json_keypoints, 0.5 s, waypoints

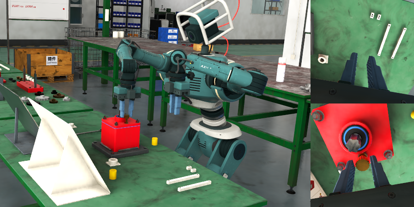R 488 44 177, 1 0 -100, -100 6 -1, 30. L 430 307 250, 0 -1 -100, 1 100 -1, 20. Base. Camera 1423 1582 654, -56 -80 -23, -82 56 6
{"right": {"points": [486.8, 43.2, 297.2, 513.2, 42.2, 177.6, 463.7, 44.9, 176.9]}, "left": {"points": [429.1, 307.6, 370.0, 429.8, 326.5, 249.8, 429.3, 286.8, 250.1]}, "base": [0.0, 0.0, 0.000]}

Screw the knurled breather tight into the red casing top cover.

{"right": {"points": [485.6, 43.2, 295.9, 507.9, 58.0, 176.3, 467.2, 29.8, 175.5]}, "left": {"points": [429.3, 307.4, 369.7, 430.0, 326.3, 249.6, 429.5, 286.6, 249.9]}, "base": [0.0, -0.2, 0.000]}
